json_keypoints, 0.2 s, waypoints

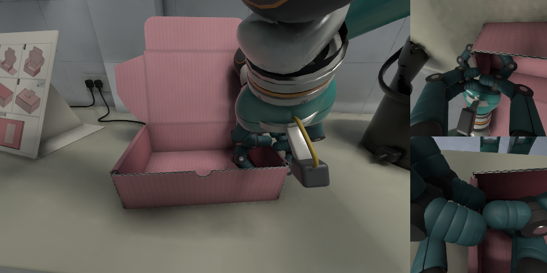R 410 -113 17, -59 -9 -80, -10 99 -3, 4, tips 0 -12 129, 12 10 126, -12 9 126. L 422 -108 88, 59 -30 -75, 14 95 -27, 0, tips 0 10 130, 12 -5 131, -12 -6 131. Base. Head 0 27. Camera 199 1 214, 89 0 -46, 0 -100 0
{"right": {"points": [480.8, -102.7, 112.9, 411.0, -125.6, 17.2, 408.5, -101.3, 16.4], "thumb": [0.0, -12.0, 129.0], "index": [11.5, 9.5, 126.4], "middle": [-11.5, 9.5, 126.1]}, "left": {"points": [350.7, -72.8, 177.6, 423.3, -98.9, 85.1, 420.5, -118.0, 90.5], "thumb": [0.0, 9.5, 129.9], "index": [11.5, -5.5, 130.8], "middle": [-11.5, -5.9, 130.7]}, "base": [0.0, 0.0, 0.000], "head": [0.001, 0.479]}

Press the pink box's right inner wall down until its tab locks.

{"right": {"points": [480.7, -106.1, 108.6, 409.9, -125.5, 13.1, 407.8, -105.6, 12.7], "thumb": [0.0, -0.9, 126.9], "index": [11.5, -6.3, 114.7], "middle": [-11.5, -4.4, 117.4]}, "left": {"points": [352.6, -73.0, 177.5, 425.3, -98.8, 85.1, 422.5, -118.1, 90.5], "thumb": [0.0, -3.3, 121.8], "index": [11.5, 5.5, 124.7], "middle": [-11.5, 4.7, 124.5]}, "base": [0.2, -0.2, 0.000]}
